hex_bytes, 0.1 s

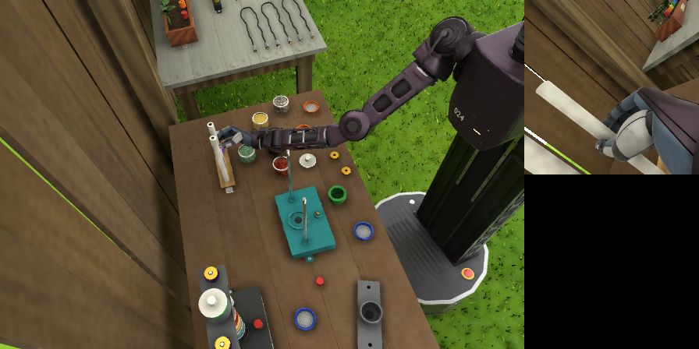R -246 958 764, -88 0 -47, -47 0 88, 16, tips 13 22 105, 18 50 105, 3 51 105, -11 50 102, -24 47 92. Base. Camera 1099, -9 83 55, 99 10 0

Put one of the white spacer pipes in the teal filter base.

800800800800800800FFF8008197EF7F47EE7FC8007E87F97FF80D7F8800800800800800800
